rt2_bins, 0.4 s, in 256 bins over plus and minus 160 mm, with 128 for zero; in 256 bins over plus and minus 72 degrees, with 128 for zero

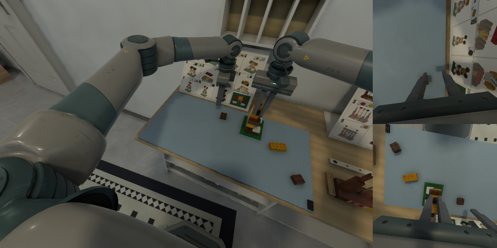R 662 -39 138, 0 0 -100, -2 100 0, 14. L 741 143 78, 0 -1 -100, 99 13 0, 48. Camera 126 34 578, 59 29 -75, 43 -90 0

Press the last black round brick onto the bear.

0 128 128 132 128 128 128 183 128 128 128 128 128 128 159
